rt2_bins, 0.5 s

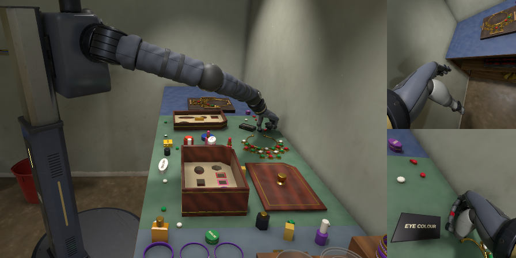R 717 -420 775, 5 -1 -100, 97 -25 5, 2, tips 18 33 105, 19 57 107, 7 44 72, -10 40 64, -21 39 58. L 397 414 1063, 0 0 -100, -100 0 0, 96, tips 15 12 123, 21 -106 124, 4 -106 125, -13 -107 122, -28 -104 102. Base. Camera -351 -1050 1290, 64 67 -39, 73 -68 2

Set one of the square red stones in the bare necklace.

0 128 131 146 128 128 128 255 128 129 128 128 127 128 128 128 124 128 128 124 128 129 125 128 128 128 128 128 128 0 128 128 128 128 128 128 128 128 128 128 128 128 128 128 128 128 128 128
